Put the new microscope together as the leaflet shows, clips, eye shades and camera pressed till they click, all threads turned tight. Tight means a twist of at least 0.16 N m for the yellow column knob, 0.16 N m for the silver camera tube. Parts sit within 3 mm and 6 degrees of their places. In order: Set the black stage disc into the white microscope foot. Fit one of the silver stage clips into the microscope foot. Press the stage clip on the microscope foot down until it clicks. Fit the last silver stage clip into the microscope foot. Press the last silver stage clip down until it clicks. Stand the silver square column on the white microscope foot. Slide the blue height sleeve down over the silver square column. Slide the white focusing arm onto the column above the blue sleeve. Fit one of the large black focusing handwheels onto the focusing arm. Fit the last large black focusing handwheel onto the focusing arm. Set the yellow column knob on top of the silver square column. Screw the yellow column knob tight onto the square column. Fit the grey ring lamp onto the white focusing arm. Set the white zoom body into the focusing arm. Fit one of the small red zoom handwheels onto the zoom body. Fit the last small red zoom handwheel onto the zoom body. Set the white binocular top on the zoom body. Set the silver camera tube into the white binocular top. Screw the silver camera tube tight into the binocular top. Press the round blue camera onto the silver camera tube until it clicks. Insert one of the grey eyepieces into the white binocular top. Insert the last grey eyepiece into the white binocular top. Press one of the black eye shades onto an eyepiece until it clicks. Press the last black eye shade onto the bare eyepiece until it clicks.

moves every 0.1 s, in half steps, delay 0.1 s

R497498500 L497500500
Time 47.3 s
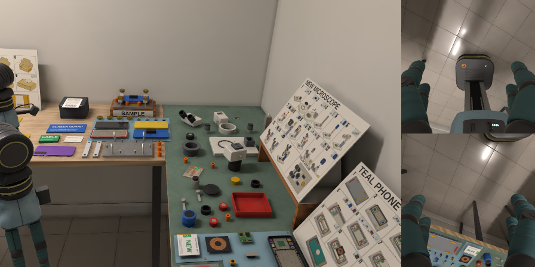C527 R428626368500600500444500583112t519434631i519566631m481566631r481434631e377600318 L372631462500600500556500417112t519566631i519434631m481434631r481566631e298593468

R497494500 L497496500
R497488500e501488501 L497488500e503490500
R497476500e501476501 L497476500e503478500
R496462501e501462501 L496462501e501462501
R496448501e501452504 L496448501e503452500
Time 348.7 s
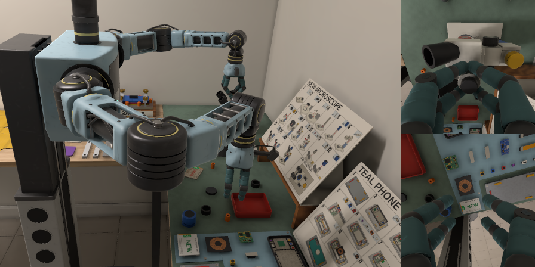C527 R533626425499600500487500401038t519473631i519527631m481527631r481473631e489567362 L543617573503600500600497502000t520506630i519494630m481494630r481510630e466569588

L499498499504630499500e503494500
L497498497504608499500
L497498497503582500500
L497498497503562500500
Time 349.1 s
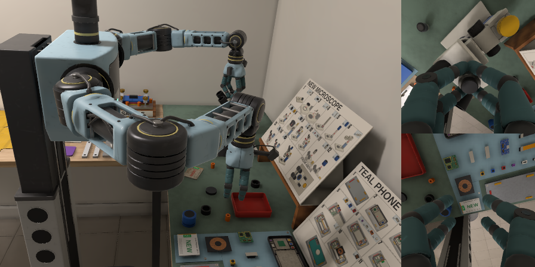C527 R533626425499600500487500401038t519473631i519527631m481527631r481473631e489566362 L543617573503600500577497436000t520505630i519494630m481495630r481509630e466569588

L497498497503552500500t499491495i500517491m500517491r500483491
L497498497503550500500t499490495i500519490m500519490r500481490
L497498497500548500500t499489494i500520489m500520488r500479489
L497498497500548500500
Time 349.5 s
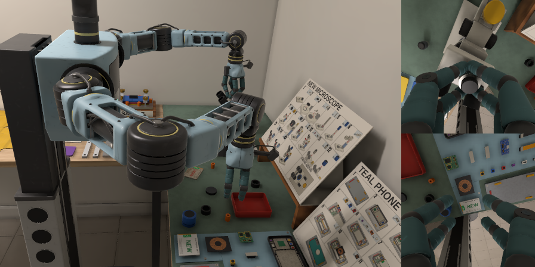C527 R533626425499600500487500401038t519473631i519527631m481527631r481473631e489566362 L543617573503600501549499413000t520505630i519494630m481495630r481509630e466569588

L497498497500548500500
L496498499503548500500
L496498499503548500500
L497496497503548500500r500480489
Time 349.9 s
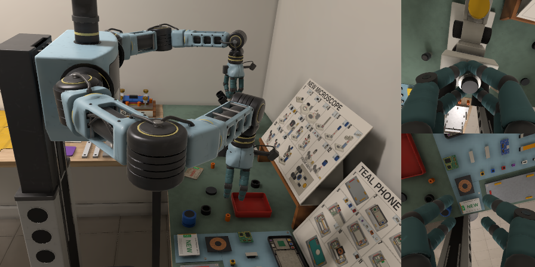C527 R533626425499600500487500401038t519473631i519527631m481527631r481473631e489566362 L543617573503600500527499404000t520505629i519494630m481495630r481509630e466569588

L497496497503548500500
L497496497501548501500m500520489
L497498497500548500500
L496498499500548500500
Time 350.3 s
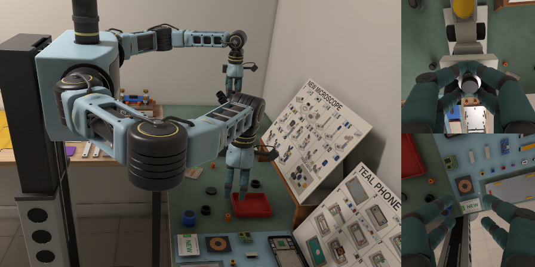C527 R533626425499600500487500401038t519473631i519527631m481527631r481473631e488566362 L543617573503600501501501400000t520505629i519494630m481495630r481509630e466569588

L496496499501548499500t498491496i500518491m500517491r500482491
L496496499503548500500t498490495i500520489m500517490r500480490
L497496497503548500500
L497498497503548500500t498490494m500517489r500479489
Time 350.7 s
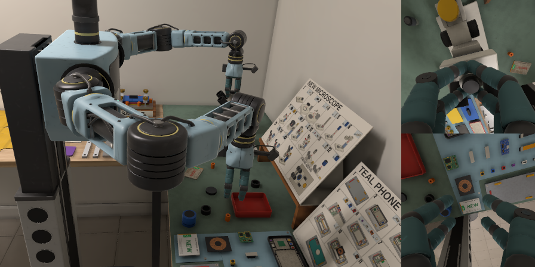C527 R533626425499600500487500401038t519473631i519527631m481527631r481473631e488566362 L543617573503600500475501403000t521504629i519493630m481498629r481509630e466569588

L496498496501546501500t498490495
L494496497500538500500
L496496499500530500500
L496496499500522500500
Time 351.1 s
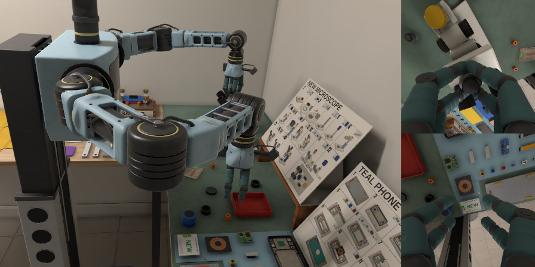C527 R533626425499600500487500401038t519473631i519527631m481527631r481473631e488566362 L543617573503600500452502412000t521503629i519493630m481499629r481509630e466569588

L497496497500518500500
L497496497501518501500i500522488m500516490
L497496497501518499500
L497496497501518499500
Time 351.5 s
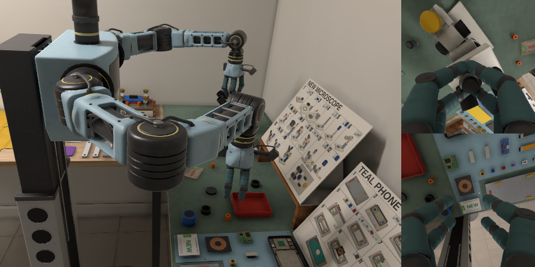C527 R533626425499600500487500401038t519473631i519527631m481527631r481473631e488566362 L543617573503600500442502418000t521503629i519493630m481499629r481509630e466569588

L497498497500496500500
hold
hold
hold
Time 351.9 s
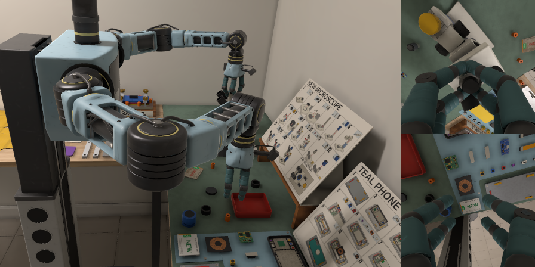C527 R533626425499600500487500401038t519473631i519527631m481527631r481473631e488566362 L543617573503600500441502419000t521503629i519493630m481499629r481509630e466569588

hold
Lt499492496i500520489m500515491r500480490
Lt499499498i500511494m500505496r500489494
Lt499509501i500497499m500491501r500502499
Lt499514502i500490501m500484502r500508501
Lt499515503i500489501m500483502
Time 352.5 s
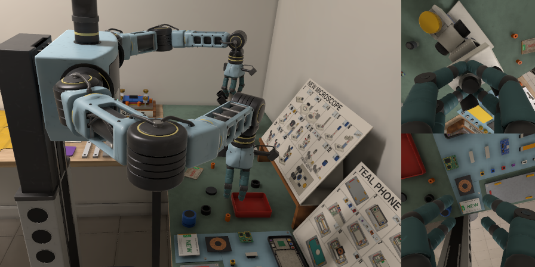C527 R533626425499600500487500401038t519473631i519527631m481527631r481473631e489566362 L543617573503600500442502418000t521506629i519491630m481496629r481510630e466569588

Lt498513503i500490501m500483503r500508502
Lt498504501i500493501m500485503r500504501
Lt499499500i500497500m500492501
Li500501500m500501500
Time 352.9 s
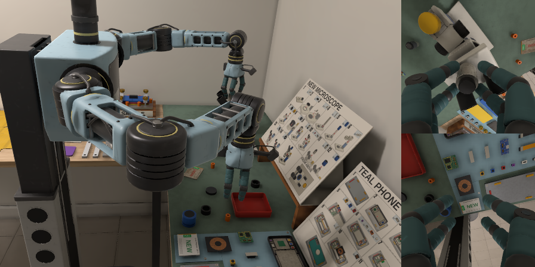C527 R533626424499600500487500401038t519473631i519527631m481527631r481473631e489566362 L543617573503600500442502419023t518520632i519480631m481479632r481518631e467569587

hold
Li500502500m500505500
hold
hold
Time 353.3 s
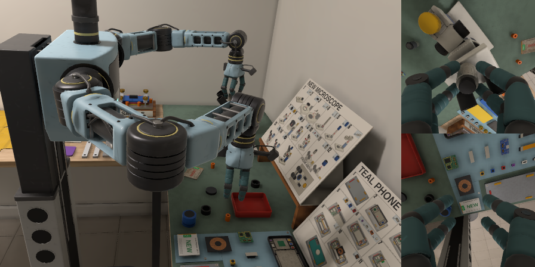C527 R533626424499600500487500401038t519473631i519527631m481527631r481473631e489566362 L543617573503600500442502419020t519518631i519482631m481481631r481518631e467569588

hold
hold
L497500500
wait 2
L497476500t500509500i500491500m500491500r500509500
L494452497t500516500i500485500m500484500r500515500
L490436484500502500500t500514500
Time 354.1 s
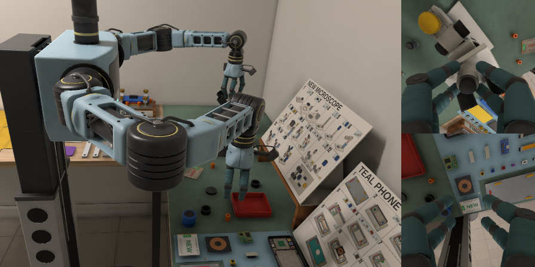C527 R533626425499600500487500401038t519473631i519527631m481527631r481473631e489566362 L543617573503600500442502419022t519519631i519481631m481482632r481519632e466569588

L483440466500504500500
L474468433500508500500
L465502399500512500500
L457528371501518501500
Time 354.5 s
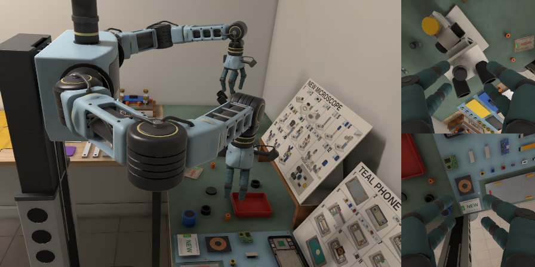C527 R533626425499600500487500401038t519473631i519527631m481527631r481473631e489566362 L542608568503600500441502420049t519533631i519468631m481467632r481532632e466566588

L452542354500524503500
L448548344500528503500
L445550341499530501500
L443552340499532501500e546518461
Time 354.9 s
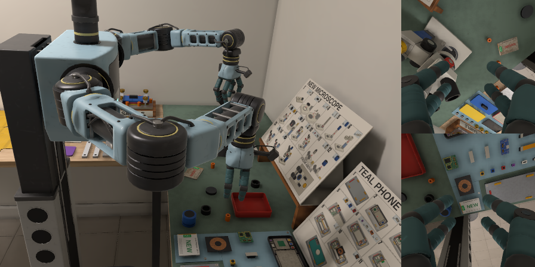C527 R533626424499600500487500401038t519473631i519527631m481527631r481473631e489566362 L535613547503600501432503427049t519533631i519467631m481467632r481533631e469569586

L445552341497534503500e553518451
L446556343497536503500e558520440
L445560344497538503500
L446566345499538501500
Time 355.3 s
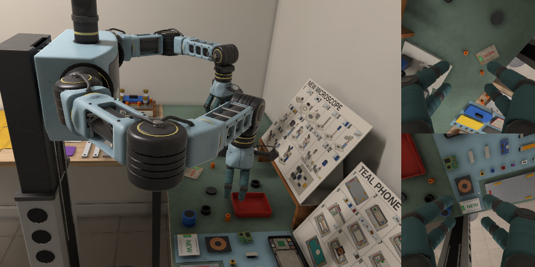C527 R533626424499600500487500401038t519473631i519527631m481527631r481473631e489566362 L527621522502600501420502440049t519533631i519467631m481467632r481533631e476571579

L446570348499538501500
L448572350499536501500
L448574350499536501500
L448576350499534501500
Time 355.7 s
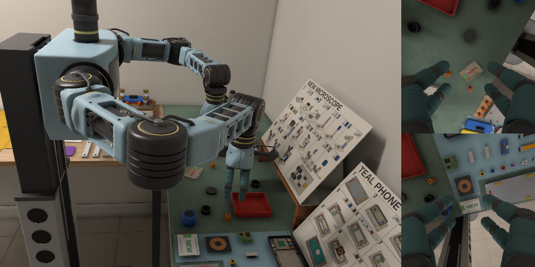C527 R533626424499600500487500401038t519473631i519527631m481527631r481473631e489566362 L520632498501600501409501458049t519533631i519467631m481467632r481533631e486577566

L449578351497532500500
L449578351497530500500
L449576354497528500500
L452570365497524500500
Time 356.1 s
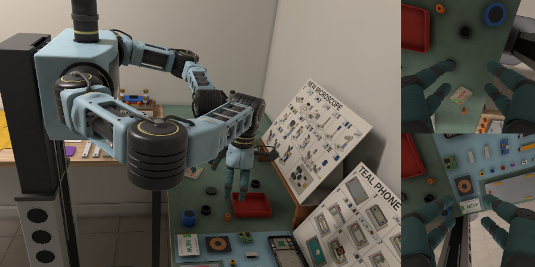C527 R533626424499600500487500401038t519473631i519527631m481527631r481473631e489566362 L513644474500600501403500475049t519533631i519467631m481467632r481533631e493583547

L457564385497518500500
L468560416496512499500
L479558450
L489542477
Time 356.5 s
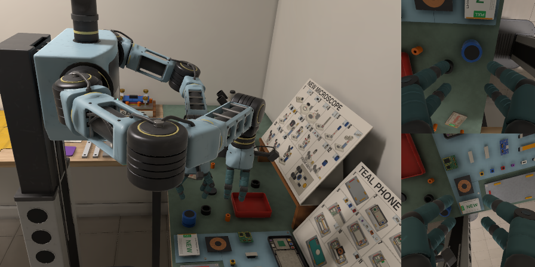C527 R533626424499600500487500401038t519473631i519527631m481527631r481473631e489566362 L506655454499600501401499486049t519533631i519467631m481467632r481533631e493589529

L494524491499502499500
hold
hold
hold
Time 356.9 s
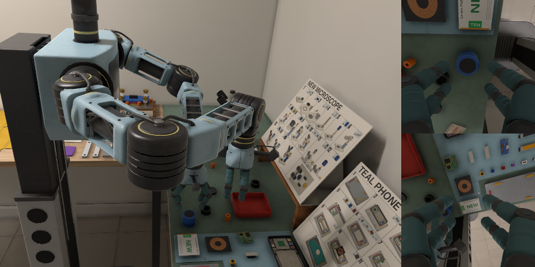C527 R533626424499600500487500401038t519473631i519527631m481527631r481473631e489566362 L505661451500600500401500487049t519533631i519467631m481467632r481533631e492591525

hold
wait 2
L499500504
hold
hold
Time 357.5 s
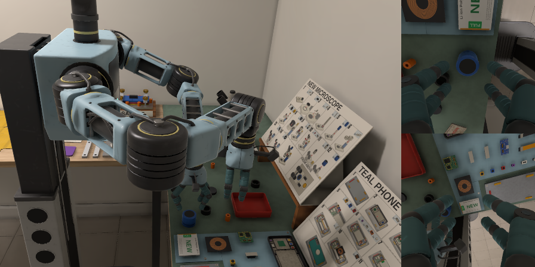C527 R533626424499600500487500401038t519473631i519527631m481527631r481473631e489566362 L505661451500600500401500487049t519533631i519467631m481467632r481533631e492591525

hold
L499518504
L499538507
L499552507
L499552504
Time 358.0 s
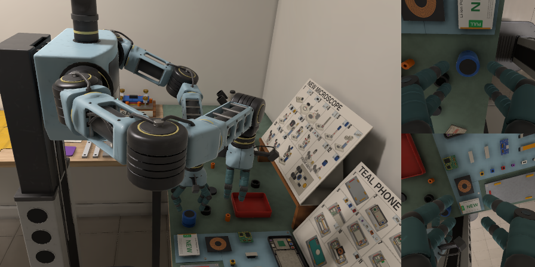C527 R533626424499600500487500401038t519473631i519527631m481527631r481473631e489566362 L505663451500600500401500487049t519533631i519467631m481467632r481533631e492592525

L497546503
L499538501
L497530503
L499522501
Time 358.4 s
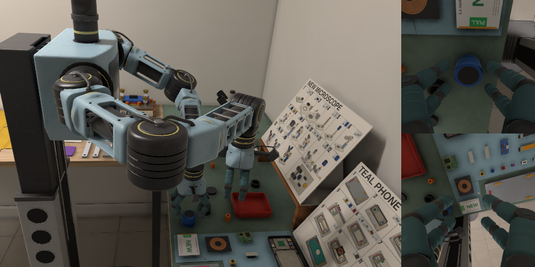C527 R533626424499600500487500401038t519473631i519527631m481527631r481473631e489566362 L505671452500600500401500487049t519533631i519467631m481467632r481533631e490596524

L499512501
L499506501
hold
hold
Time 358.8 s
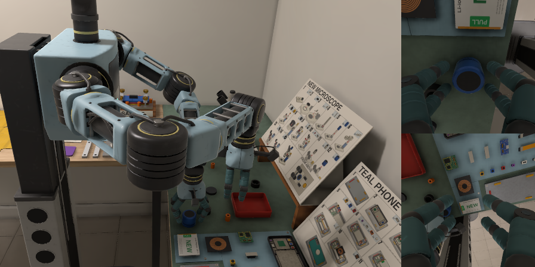C527 R533626424499600500487500401038t519473631i519527631m481527631r481473631e489566362 L506674452500600500401500487049t519533631i519467631m481467632r481533631e490597523

hold
Lt500488500i500512500m500512500r500488500
hold
Lt500488500i500512500m500513500r500487500
Lt500497499i500505499m500506499r500495499
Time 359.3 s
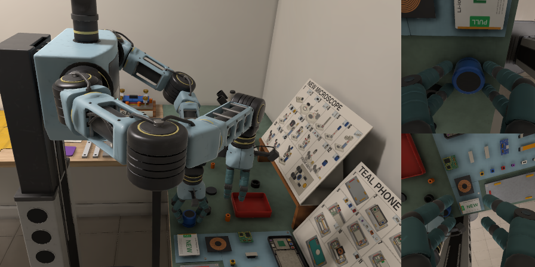C527 R533626424499600500487500401038t519473631i519527631m481527631r481473631e489566362 L505674452500600500401500487035t519525632i519474631m481474632r481526632e490597524

Lt500491497i500514495m500514495r500486495
Lt500485494i500523491m500521491r500479491
Lt500484494i500525490m500522490r500478490
Lr500480491
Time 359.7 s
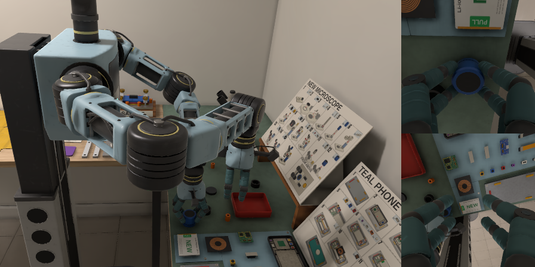C527 R533626424499600500487500401038t519473631i519527631m481527631r481473631e489566362 L506674452500600500401500487025t519520631i519479631m481481630r481519630e490597524

Lm500519492
Lr500481492
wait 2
L497474503
L500450508500496500500
L507432530499486499500
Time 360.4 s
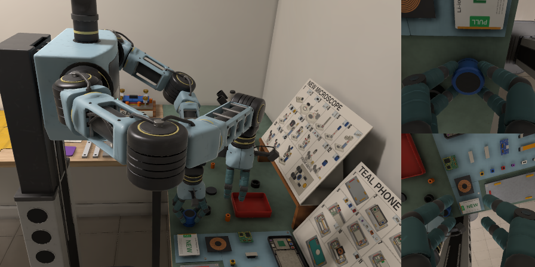C527 R533626424499600500487500401038t519473631i519527631m481527631r481473631e489566362 L505674452500600500401500487024t519520630i519479631m481482630r481518630e490597524

L518426558500472500500t499485494i500525489m500521491r500479491
L526424592500454500500t499483493i500528487m500524489r500476489
L536420619500436500500t500481492i500531485m500527487r500473487
L540420635500422500500t500480491i500532483m500528485r500472485
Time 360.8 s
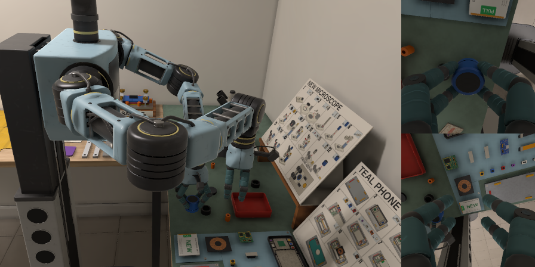C527 R533626424499600500487500401038t519473631i519527631m481527631r481473631e489566362 L508663459500600499403500475024t519519630i519480630m481482630r481518630e492592533

L540422638500412500500
L538426633500408500500
L537428626501406501500
L536432619501406501500
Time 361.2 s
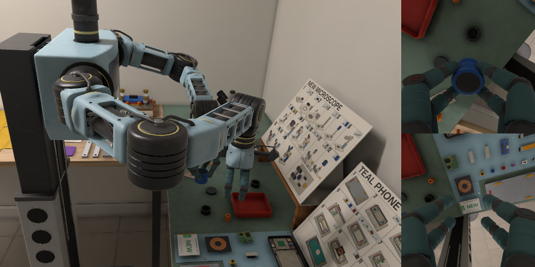C527 R533626424499600500487500401038t519473631i519527631m481527631r481473631e489566362 L514650480501600499423500436023t519519629i519480630m481483630r481517630e490586553

L536434616501406501500
L533436613500404500500
L532438612500404500500
L533438611500404500500
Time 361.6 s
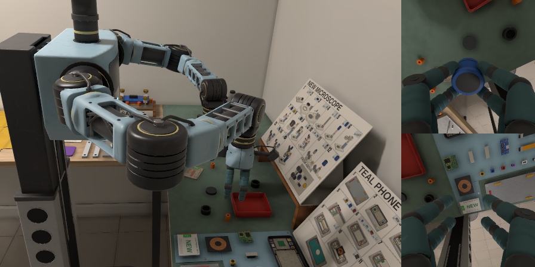C527 R533626424499600500487500401038t519473631i519527631m481527631r481473631e489566362 L520640498501600499465500406023t520519629i519480630m481483630r481517630e484581567

L532438609500406500500
L532438609500406500500
L532438609500406500500
L532438609500406500500
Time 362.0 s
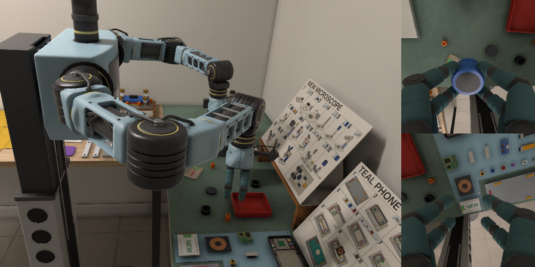C527 R533626424499600500487500401038t519473631i519527631m481527631r481473631e489566362 L525630516502600499517499401023t520519629i519480630m481483630r481517630e477577577

L533438611500406500500
L533434613499406499500
L536432619499406499500t499481492i501532483m501528486r501473486
L537428623499406499500
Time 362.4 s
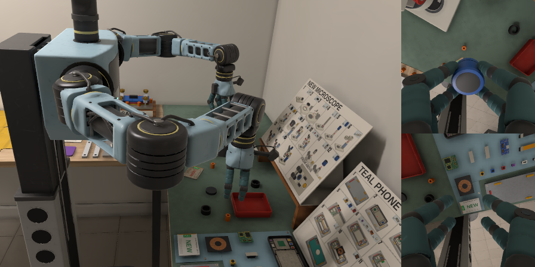C527 R533626424499600500487500401038t519473631i519527631m481527631r481473631e489566362 L530620533502600500564498423023t520519629i519480630m481483630r481517630e471573584

L540426629499408499500
L540424632497414500500
L538424633497422500500
L534434621500436500500
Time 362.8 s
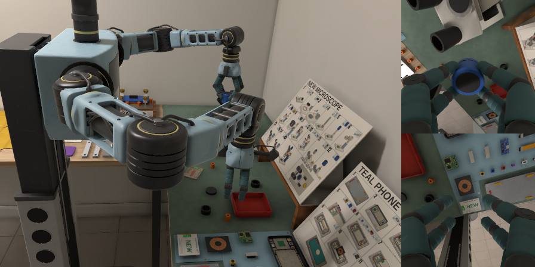C527 R533626424499600500487500401038t519473631i519527631m481527631r481473631e489566362 L537609554503600499593497464023t519519630i519480630m481483630r481517630e467569587

L529448601500450500500
L519480568501470499500
L512508538501484499500
L506518517i501532482m501528486r501473486
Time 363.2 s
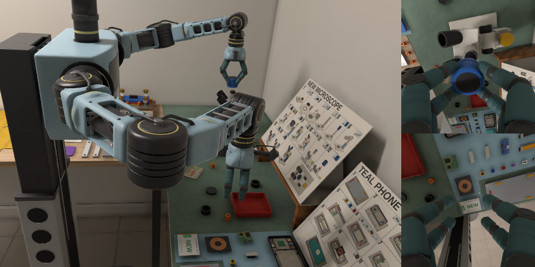C527 R533626425499600500487500401038t519473631i519527631m481527631r481473631e489566362 L542600571503600499600497495023t519519630i519480630m481483630r481517630e468566587

L500514506
hold
Li501532483m501527486r501473487
Li501532483m501527486r501473487
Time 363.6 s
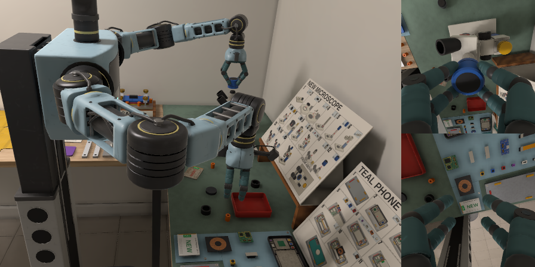C527 R533626425499600500487500401038t519473631i519527631m481527631r481473631e489566362 L543603573503600499600497497023t519519630i519480630m481483630r481517630e467567587

Li501532482m501527486r501473486
Li501532482m501527486r501473486
Li501532482m501527486r501473486
L499498496i501532482m501527486r501473486
Li501532482m501527486r501473486
Li501532482m501527486r501473486
Li501532482m501527486r502473486
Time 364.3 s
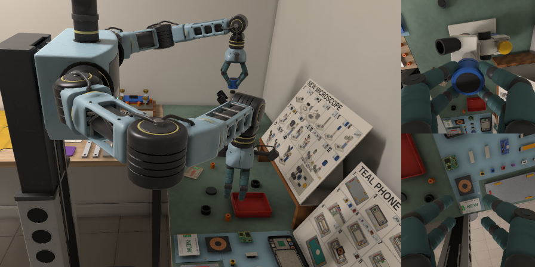C527 R533626425499600500487500401038t519473631i519527631m481527631r481473631e489566362 L543603573503600500600497497023t519519630i519480630m481483630r481517630e467567587

L496498499i501532482m502527486r502473486
Li502532482m502527486r502473486
Li502532482m502527486r502473486
L499500499i502532482m502527486r502473486
L499506499i502532482m502527486r502473486
L499510499i502532482m502527486r502473486
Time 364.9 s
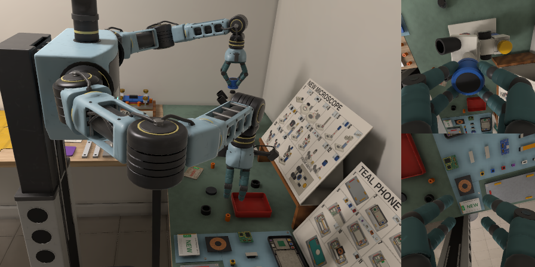C527 R533626425499600500487500401038t519473631i519527631m481527631r481473631e489566362 L543603573503600499600497497023t519519630i519480630m481483630r481517630e467567587

L497512497i502532482m502527486r502473486
L496512499i502532482m502527486r502473486
L496512499i502532482m502527486r502473486
L497512500i502532482m502527486r502473486
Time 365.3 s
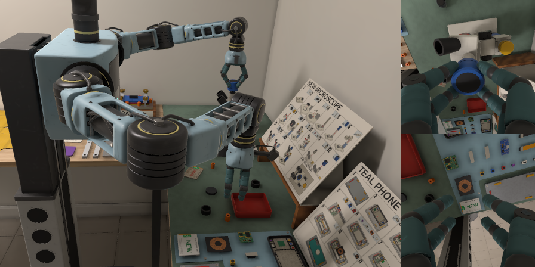C527 R533626425499600500487500401038t519473631i519527631m481527631r481473631e489566362 L543605573503600500600497497023t519519630i519480630m481483630r481517630e467567587

L499512499i502532482m502527486r502473486
L499512499i502533482m502527486r502473486
L499512499i502533482m502527486r502473486
L497510500i502533482m502527486r502473486
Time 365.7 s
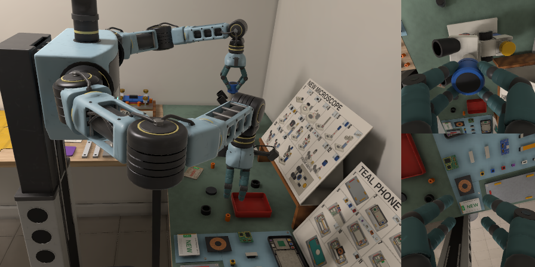C527 R533626425499600500487500401038t519473631i519527631m481527631r481473631e489566362 L543607573503600500600497497023t519519630i519480630m481483630r481517630e467568587

L497506500i502533482m502527486r502473486
Li502533482m502527486r502473486
Lt498481492i502533482m502527486r502473486
Li502533482m502527486r502473486
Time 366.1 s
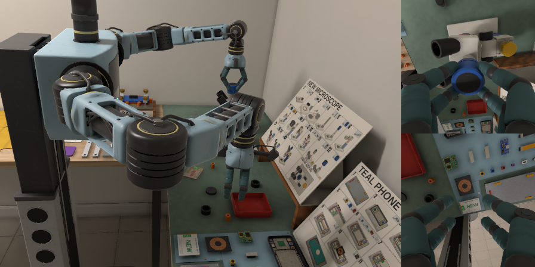C527 R533626424499600500487500401038t519473631i519527631m481527631r481473631e489566362 L543608573503600500600497497023t519519630i519480630m481483630r481517630e467569587

L499502499499502501500i502533482m502527486r502473486
Lt499481492i502532482m502527486r502473487
Li502532482m502527486r502473487
L497502500500500500500i502532482m502527486r502473487
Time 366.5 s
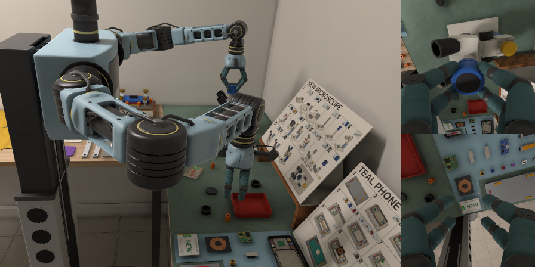C527 R533626424499600500487500401038t519473631i519527631m481527631r481473631e489566362 L543608573503600499600497496023t519519630i519480630m481483630r481517630e467569587

L497506500i502532482m502527486r502473486
L497510500i502532482m502527486r502473486
L500512500i502532482m502527486r502473486
L500514500i502532482m502527486r502473486
L500516500i502532482m502527486r502473486
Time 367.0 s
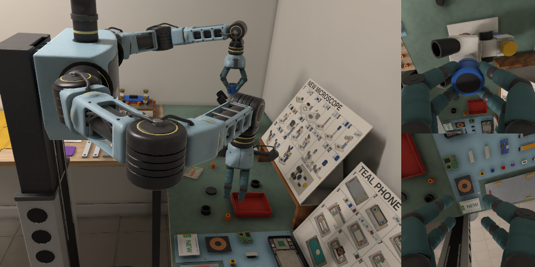C527 R533626424499600500487500401038t519473631i519527631m481527631r481473631e489566362 L543608573503600500600497497023t519519630i519480630m481483630r481517630e467569587

Li502532482m502527486r502473486
L501516501i502532482m502527486r502473486
L501518501i502532483m502527487r502473487
Li502532483m502527487r502473487
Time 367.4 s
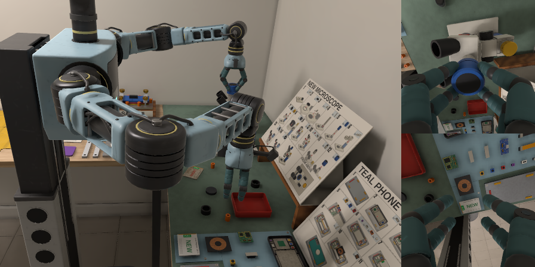C527 R533626424499600500487500401038t519473631i519527631m481527631r481473631e489566362 L543609572503600500600497497023t519519629i519480630m481483630r481517630e467569587

Li502532483m502527487r502473487
Lt500480492i500531485m500528485r500472485
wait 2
L501510501t499486495i500523491m500521491r500479491
L500504503t500496499i500507498m500506498r500494498
Lt500502500i500499500m500499500r500501500
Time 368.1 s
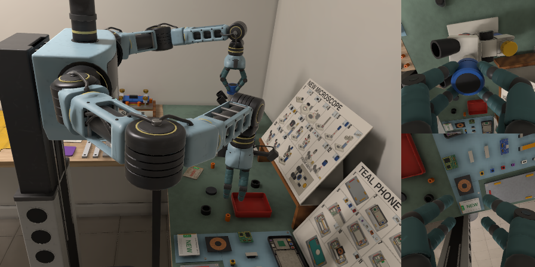C527 R533626424499600500487500401038t519473631i519527631m481527631r481473631e489566362 L543609572503600500600497496023t519519629i519480630m481483630r481517629e467569587

L499504501t500504500i500497500m500497500r500504500
Lt500506500i500496500m500494500r500507500
Lt499507501i500494501m500492501r500509501
Lt499506501i500494501m500492501r500510501
